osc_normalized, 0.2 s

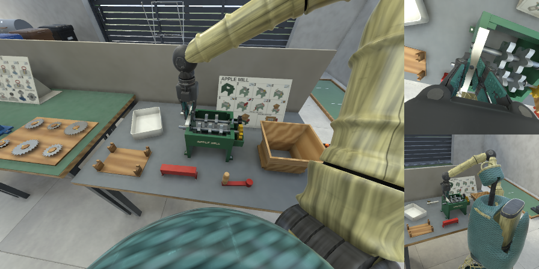R 623 -136 219, 0 0 -100, -45 -89 0, 15. Base. Head -19 46. Camera 127 -27 601, 66 -23 -72, -32 -95 0

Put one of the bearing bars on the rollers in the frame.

[-0.002, 0.000, -0.067, 0.000, 0.000, 0.000, 0.99, 0.000, 0.000, 0.000, 0.000, 0.000]
